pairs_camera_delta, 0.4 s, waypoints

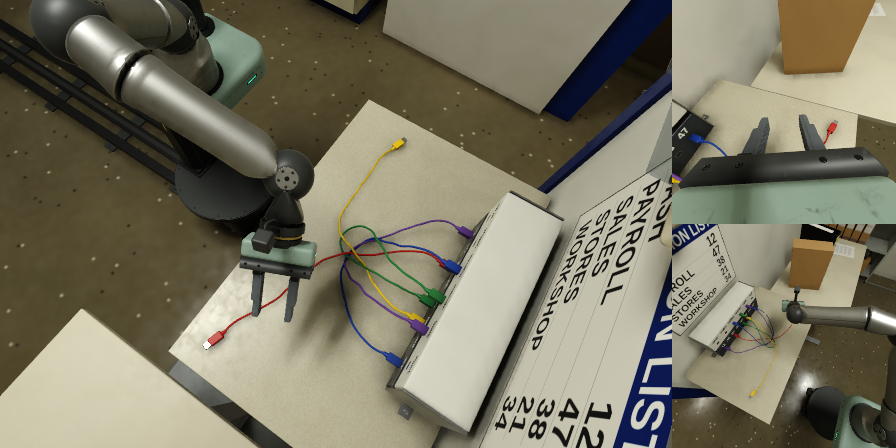R -103 142 618, -15 96 24, -99 -16 4, 42. Base. Camera 1569, 3 -39 -92

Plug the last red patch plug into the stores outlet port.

position x=-92 y=+36 z=+58 rotation rx=-1.2 ry=+10.4 rz=+26.1
